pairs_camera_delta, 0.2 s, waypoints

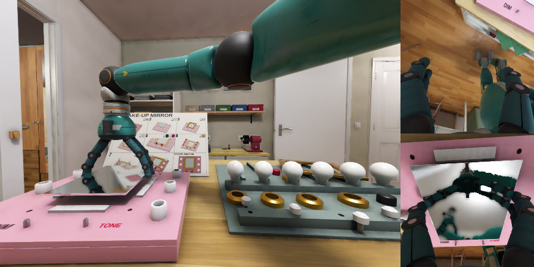R -213 101 346, 0 100 2, 100 0 2, 126, tips 0 -80 142, 12 81 142, -12 81 142. L -358 -45 13, 0 100 3, 94 -1 34, 126, tips 0 75 145, 12 -74 147, -12 -74 147. Base. Head -20 2. Camera 173, 0 -100 -3

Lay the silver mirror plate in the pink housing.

R: position x=+0 y=+5 z=+1 rotation rx=-1.3 ry=+0.0 rz=+0.0 thumb thumb_x=+0 thumb_y=+9 thumb_z=+4 index index_x=+0 index_y=-7 index_z=+3 middle middle_x=+0 middle_y=-7 middle_z=+3 | L: position x=+0 y=+0 z=+0
